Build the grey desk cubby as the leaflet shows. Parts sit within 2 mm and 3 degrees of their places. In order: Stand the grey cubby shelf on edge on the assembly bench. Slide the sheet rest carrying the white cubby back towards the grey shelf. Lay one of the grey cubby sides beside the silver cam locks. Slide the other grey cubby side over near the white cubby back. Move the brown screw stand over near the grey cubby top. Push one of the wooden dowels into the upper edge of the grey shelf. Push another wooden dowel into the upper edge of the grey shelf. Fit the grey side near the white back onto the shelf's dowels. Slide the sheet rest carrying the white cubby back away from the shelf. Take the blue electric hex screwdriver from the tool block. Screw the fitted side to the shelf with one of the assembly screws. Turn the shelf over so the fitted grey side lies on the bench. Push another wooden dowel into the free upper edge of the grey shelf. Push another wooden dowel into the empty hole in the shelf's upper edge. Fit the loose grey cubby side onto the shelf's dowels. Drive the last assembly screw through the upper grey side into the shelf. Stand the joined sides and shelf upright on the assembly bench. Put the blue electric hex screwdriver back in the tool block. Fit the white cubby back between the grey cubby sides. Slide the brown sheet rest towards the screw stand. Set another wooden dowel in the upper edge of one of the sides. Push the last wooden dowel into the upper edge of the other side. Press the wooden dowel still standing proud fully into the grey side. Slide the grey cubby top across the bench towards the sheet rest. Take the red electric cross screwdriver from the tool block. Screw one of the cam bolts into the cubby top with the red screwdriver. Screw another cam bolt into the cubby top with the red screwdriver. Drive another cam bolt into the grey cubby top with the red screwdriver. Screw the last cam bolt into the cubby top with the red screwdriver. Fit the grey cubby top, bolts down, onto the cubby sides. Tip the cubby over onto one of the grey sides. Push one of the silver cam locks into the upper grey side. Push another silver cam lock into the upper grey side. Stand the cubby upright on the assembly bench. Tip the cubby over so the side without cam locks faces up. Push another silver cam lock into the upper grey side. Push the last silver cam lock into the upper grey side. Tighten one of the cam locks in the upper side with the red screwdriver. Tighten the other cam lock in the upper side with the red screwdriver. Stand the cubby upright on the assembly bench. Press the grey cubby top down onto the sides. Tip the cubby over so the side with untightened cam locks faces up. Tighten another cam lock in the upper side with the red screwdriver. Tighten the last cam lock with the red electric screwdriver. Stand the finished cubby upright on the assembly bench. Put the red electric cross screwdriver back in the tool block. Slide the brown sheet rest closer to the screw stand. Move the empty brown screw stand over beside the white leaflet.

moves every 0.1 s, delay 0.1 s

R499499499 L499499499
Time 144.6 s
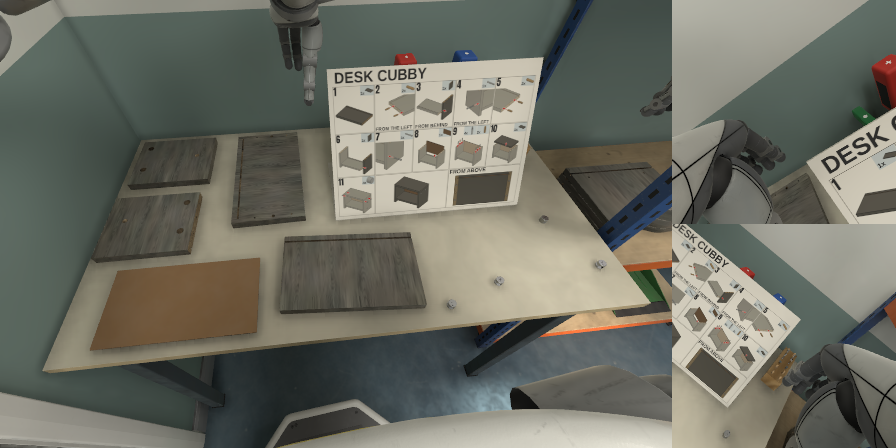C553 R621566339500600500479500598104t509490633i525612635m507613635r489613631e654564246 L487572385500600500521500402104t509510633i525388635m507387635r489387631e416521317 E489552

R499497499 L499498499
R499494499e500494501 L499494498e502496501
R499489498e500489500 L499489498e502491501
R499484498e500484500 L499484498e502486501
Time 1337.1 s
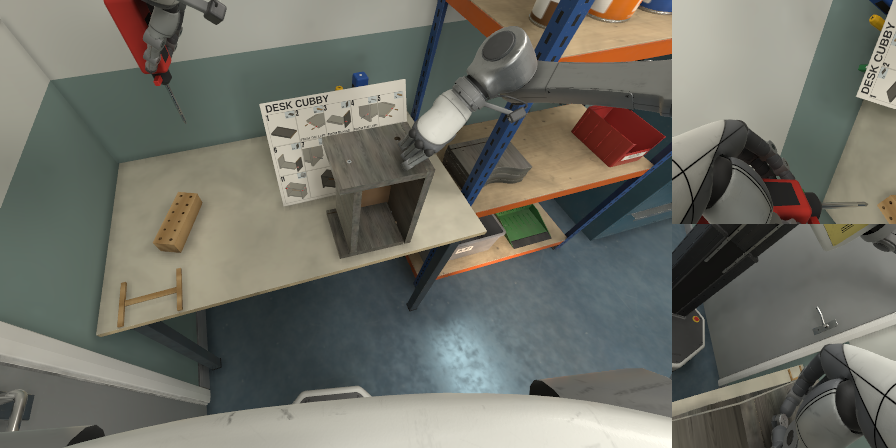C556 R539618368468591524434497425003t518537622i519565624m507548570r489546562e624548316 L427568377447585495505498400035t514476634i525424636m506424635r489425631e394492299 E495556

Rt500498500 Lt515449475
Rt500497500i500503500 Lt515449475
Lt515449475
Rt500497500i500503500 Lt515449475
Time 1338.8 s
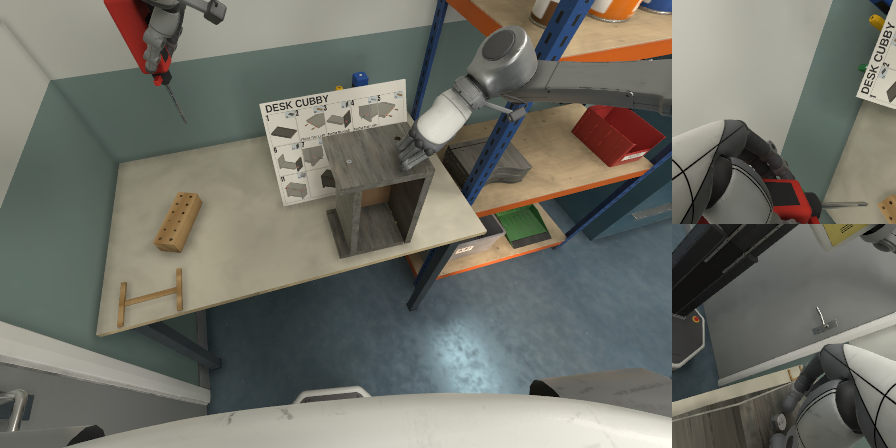C556 R539617368468591524434497425013t516530622i518571624m507547580r489544571e624548316 L427569377447585495505498400035t514476634i525424636m506424635r489425631e394492299 E495556

R499492499495500493500 Lt515449475
R498493500491500488500 Lt515449475
R497495500488500484500 Lt515449475
R497497500488500483500 Lt515449475
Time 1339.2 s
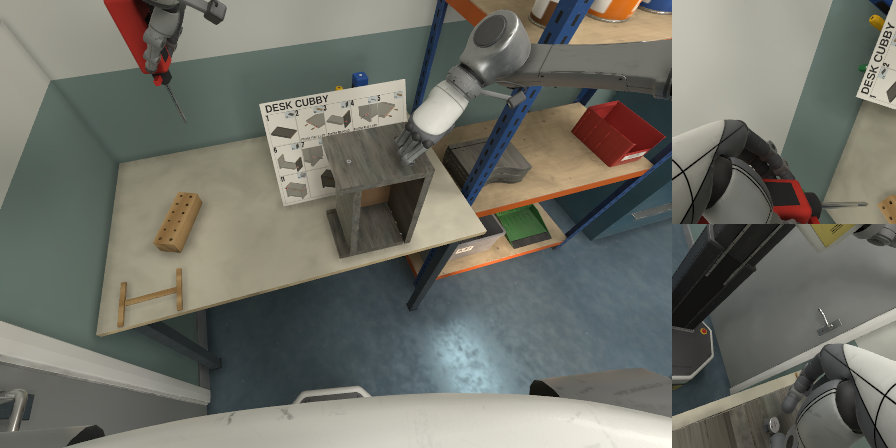C556 R539615368479596516434498425011t516531622i518571624m507547580r489544571e620545320 L427568377447585496505498400035t514476634i525424636m506424635r489425631e394492299 E495556

R497499500488500483500 Lt515449475
R498499500490500486500 Lt515449475
Lt515449475
Lt515449475
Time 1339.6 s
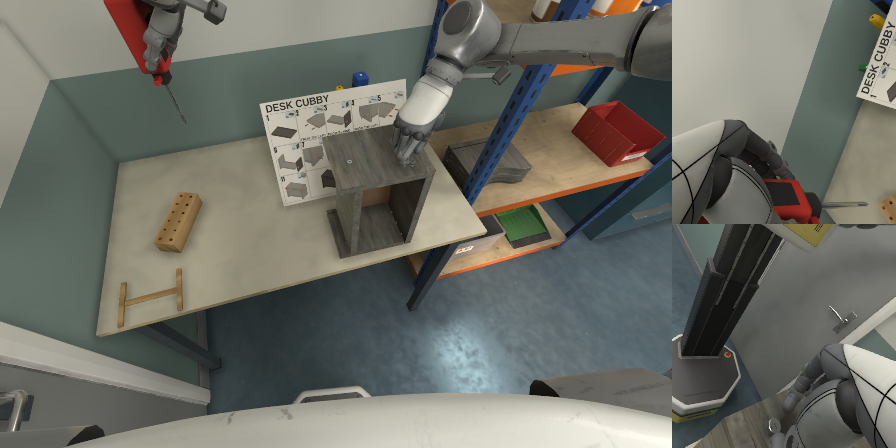C556 R539615367499600501434500425011t516531622i518571624m507547580r489544571e609541327 L427569377447585495505498400035t514476634i525424636m506424635r489425631e394492298 E495556

R501499497500500500500 Lt515449475
R500499498 Lt515449475
Rt500503500i500496500 Lt515449475
R499499499t501505500i501494500 Lt515449475
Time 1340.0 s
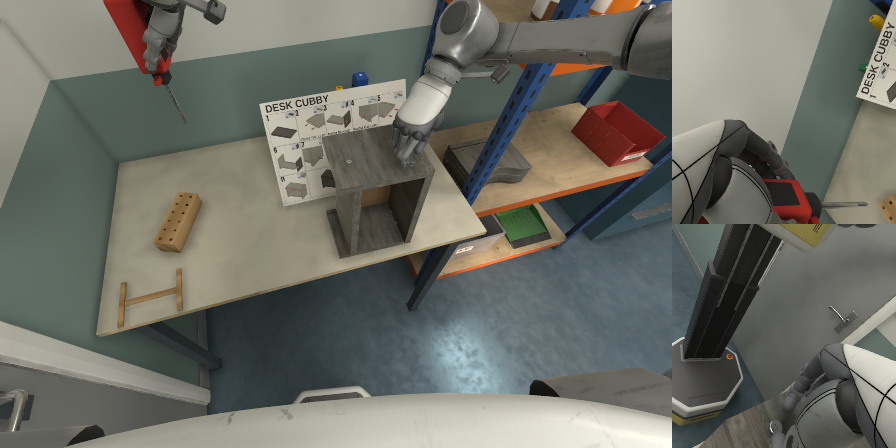C556 R539615367500600501434500425011t516531622i518571624m507547580r489544571e607541328 L427568377447585496505498400035t514476634i525424636m506424635r489425631e394492299 E495556

R500499498499500500500t501505500 Lt515449475
Rt501505500i501494500 Lt515449475
Rt501505500i500494500 Lt515449475
R500500498t501505500i500494500 Lt515449475
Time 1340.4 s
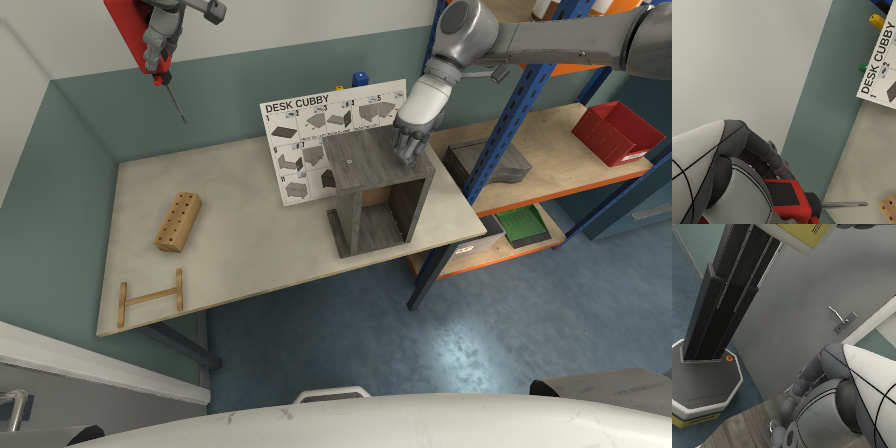C556 R539615367500600499434499425002t517537622i519563624m507547580r489544571e608541328 L427569377447585495505498400035t514476634i525424636m506424635r489425631e394492298 E495556

Rt501505500i501494500 Lt515449475i497531489
R499502499t501505500i501494499 Lt515449475
R499503499t501505500 Lt515449475
R500504498t500503499i500497498 Lt515449475
